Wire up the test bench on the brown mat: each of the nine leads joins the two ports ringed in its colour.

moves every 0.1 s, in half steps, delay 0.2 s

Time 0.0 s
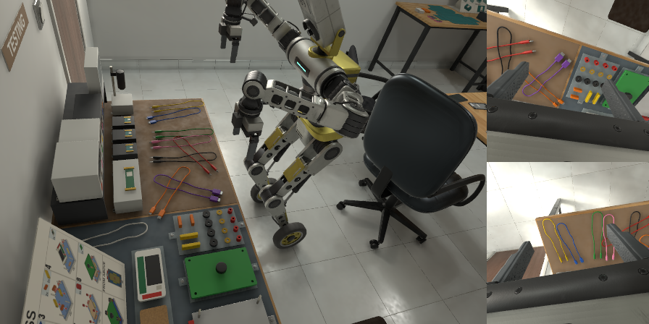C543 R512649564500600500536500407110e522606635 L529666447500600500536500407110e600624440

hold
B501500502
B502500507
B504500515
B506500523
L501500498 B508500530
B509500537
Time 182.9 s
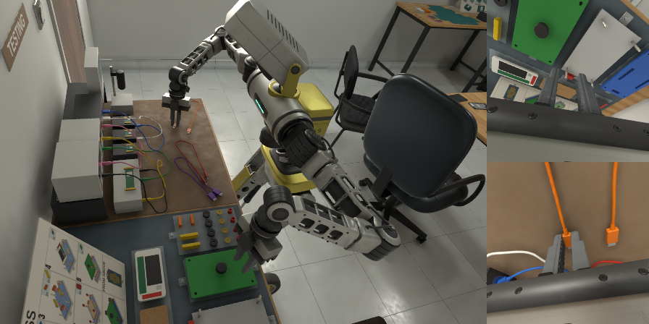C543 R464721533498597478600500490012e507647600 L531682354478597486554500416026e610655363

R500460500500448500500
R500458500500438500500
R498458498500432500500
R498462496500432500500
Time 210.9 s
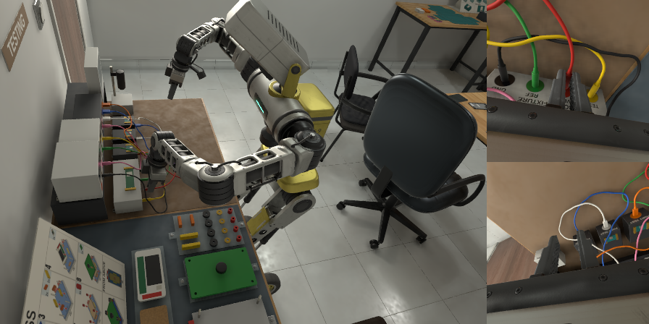C543 R460682528474597499504500400027e499639596 L457719439480598494528500404009e510646386

L482500491
L478500489
L474500489
L471502487
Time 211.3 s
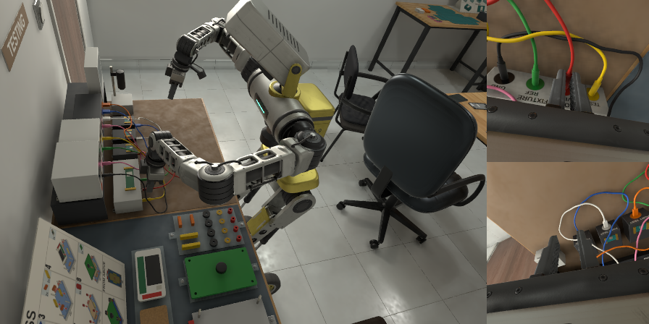C543 R460682528474597499504500400027e499639596 L456719438481598494528500404009e510646387

L467500487
L471500487500500506500
L467500487
hold
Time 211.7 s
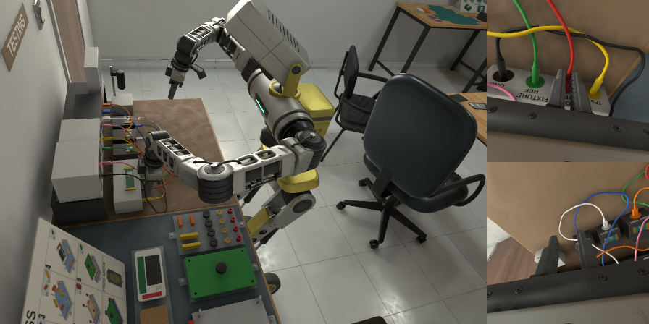C543 R461682528474597499504500400027e499639596 L455719438482598494528500404009e509647388

L496504500500500500500
L498502500
hold
hold
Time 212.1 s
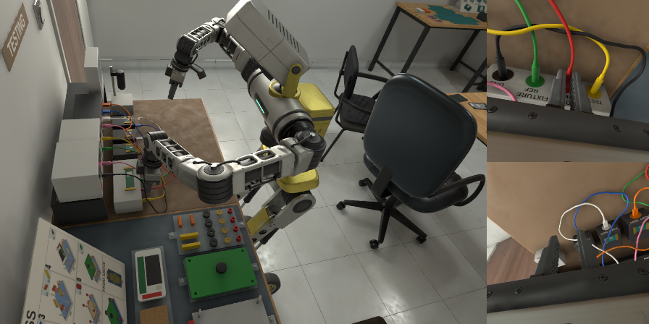C543 R460682528474597499504500400027e499639596 L455719438483598495528500404009e509647388

hold
hold
L500500500500500500500
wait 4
L500500500500500500512
hold
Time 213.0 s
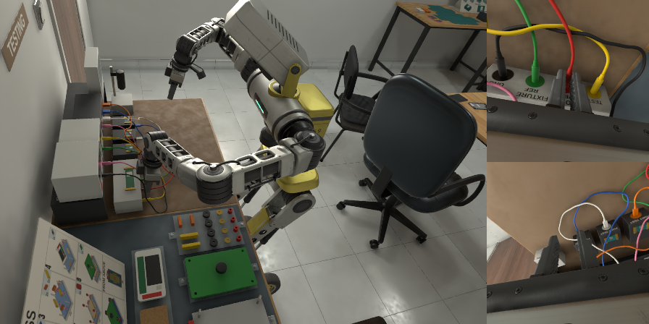C543 R460682528474597499504500400027e499639596 L455719438483598495528500404009e509647387

hold
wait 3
L506488502
L510472504500498500500
L512458504500486500500
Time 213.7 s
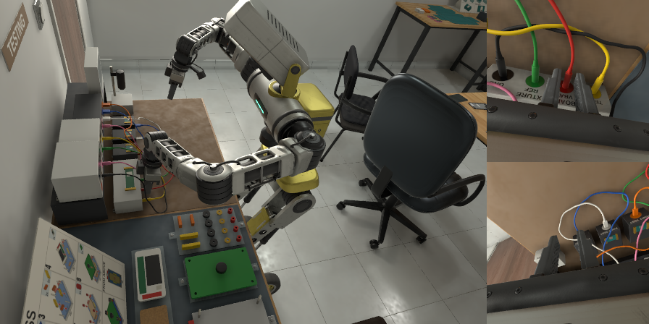C543 R460682528474597499504500400027e499639596 L455719438483598495528500404021e509647387

L512454506500472500500
L514460505500456502500
L520472507498442502500
L528486509498434502500
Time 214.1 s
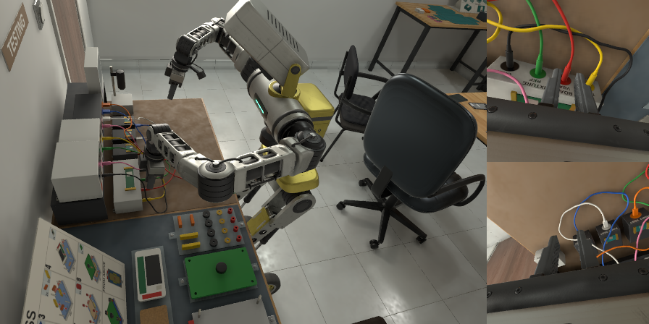C543 R460682528474597499504500400027e499639596 L457711439483598493541500409021e510642387

L537498513498434502500
L541504512498434502500
L541504514498434502500
L541504514496434502500
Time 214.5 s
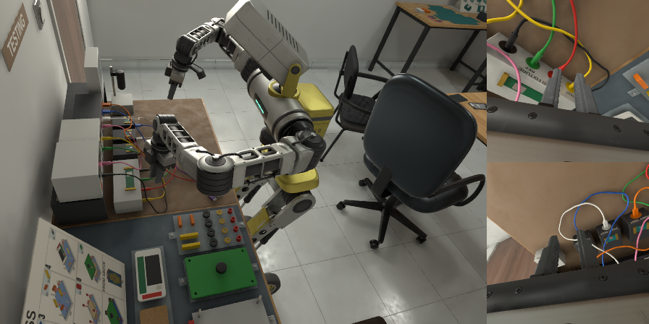C543 R460682528474597499504500400027e499639596 L463708441486598485574500433021e508641389

L541504514496434500500
L543504514498434500500
L541504514498434500500
L541504514498434500500
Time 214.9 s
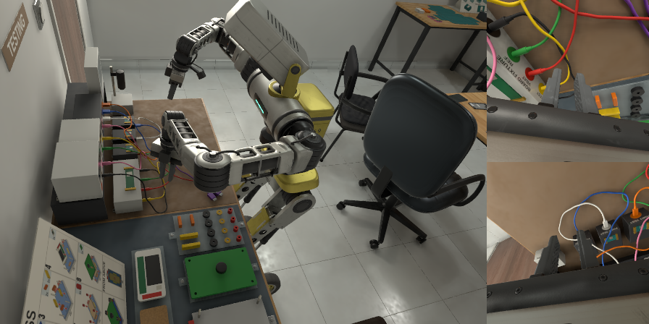C543 R460682528474597499504500400027e499639596 L471709444494597478597500475021e506641392

L541504514496434500500
L543504512496434498500e496500508
L543504512498434498500e498502504
L541504514498434498500
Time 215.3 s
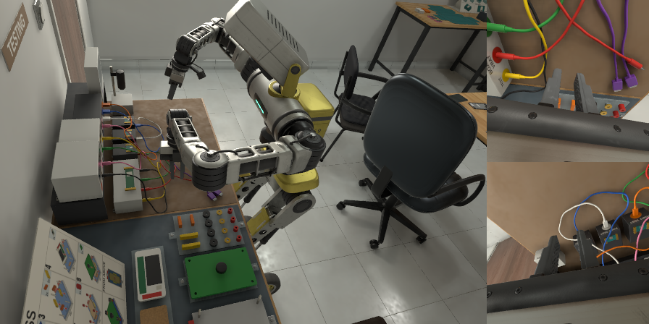C543 R460682528474597499504500400027e499639596 L480710447505597476597501523021e505643395

L541504514498434498500
L541502514498434498500
L541502512498434498500
L543504512498434496500
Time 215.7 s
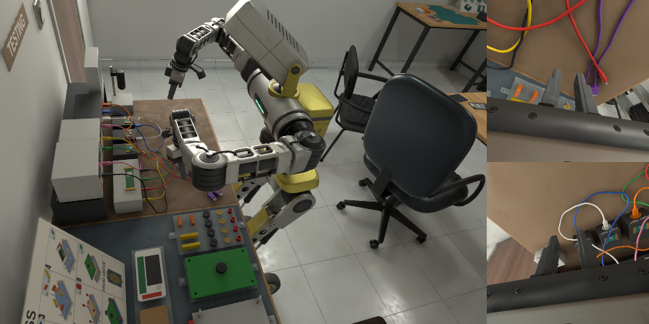C543 R460682528474597499504500400027e499639596 L490711450519596481571500570021e506645394

L541504514500434496500
L539504514500436498500
L535502513498442498500
L526502509500458498500
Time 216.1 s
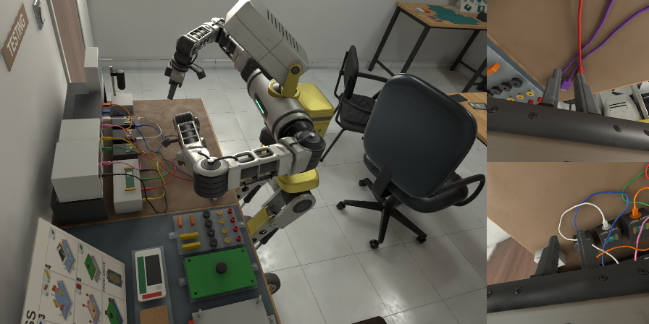C543 R460682528474597499504500400027e499639596 L498711452527596490536500593021e507647391

L518502505500474498500
L508502502500488498500
hold
hold
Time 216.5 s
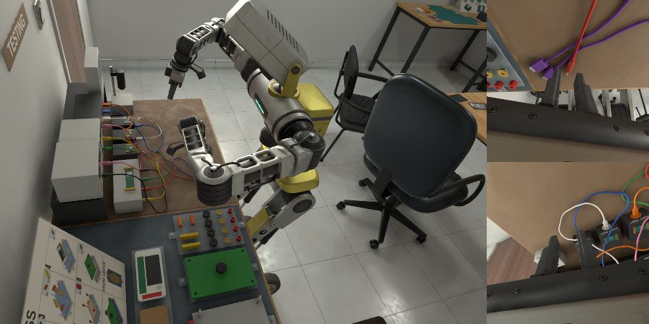C543 R460682528474597499504500400027e499639596 L504712454530595498505500600021e509648387

L500500500500500500500
hold
L502502500500500500497
L514510501500502504500
L526520503500506506500
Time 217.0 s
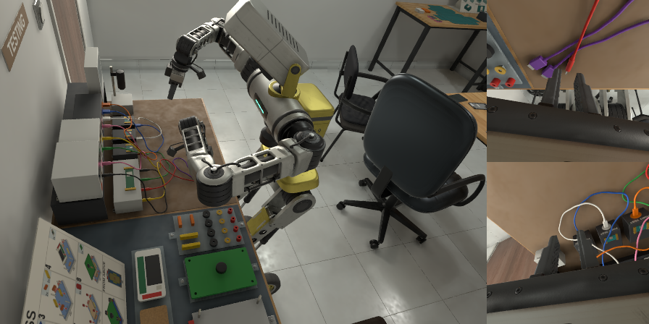C543 R460682528474597499504500400027e499639596 L504712455531595499503500600021e509648387

L538534504500510508500
L542544506500510510500
L530544505
L512536502500502504500
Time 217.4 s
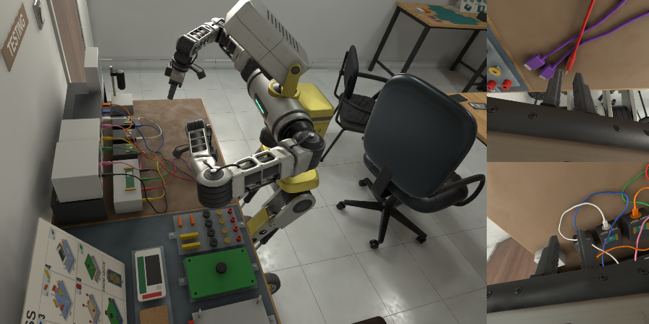C543 R460682528474597499504500400027e499639596 L509716455527596498507500600018e510650387

L502522500
hold
hold
hold
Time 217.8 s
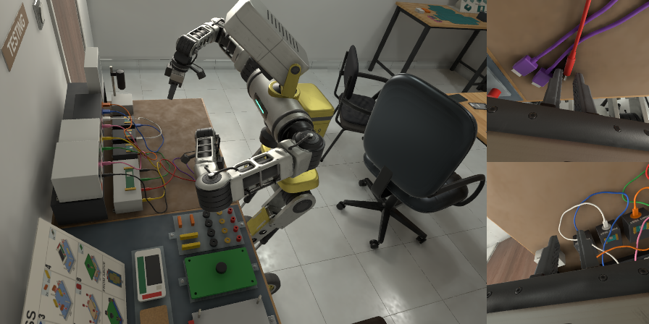C543 R460682528474597499504500400027e499639596 L513724456523597497510500600018e510654387

L500498504500496500500
L500498508500490498500
L500500512502488498500
L499500514502486500500
L499500514500486500500
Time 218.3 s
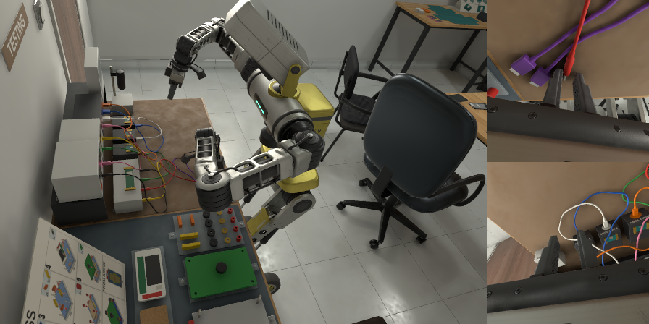C543 R460682528474597499504500400027e499639596 L513723456524597498506500600018e510654388

L498500512500486500500
L492500506500490500500
L482500501
L476500499
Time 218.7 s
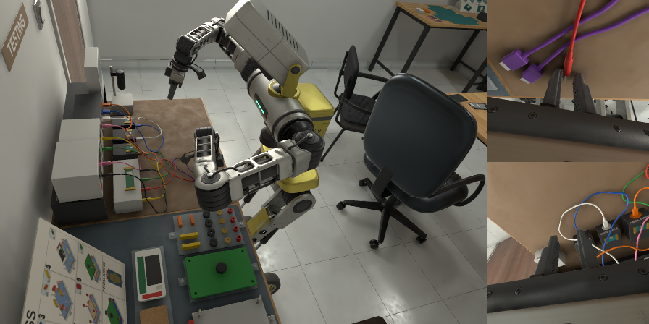C543 R460682528474597499504500400027e499639596 L513723459524597501496500600018e509655389

L478500499
L486500499
hold
hold
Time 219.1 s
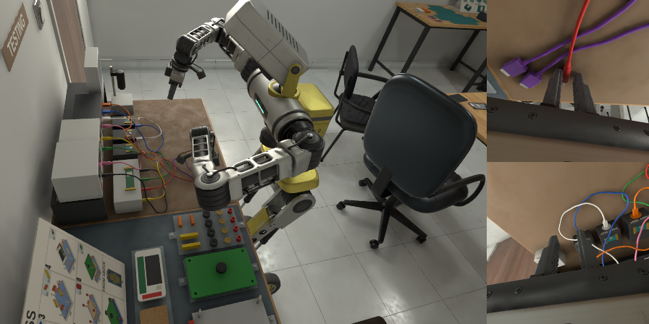C543 R460682528474597499504500400027e499639596 L509723459524597502494500600018e509655389

hold
L498500498
L494500496
hold
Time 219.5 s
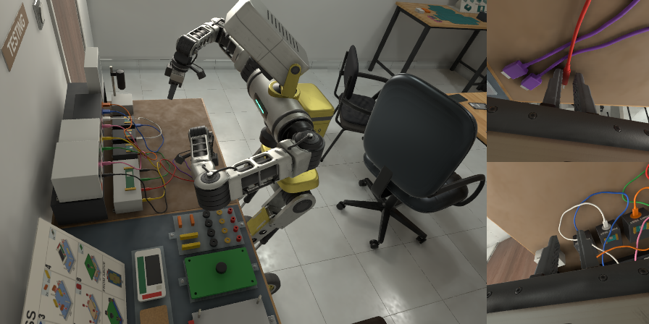C543 R460682528474597499504500400027e499639596 L508723459524597502494500600018e509655389

hold
hold
hold
L500500500500500500482
hold
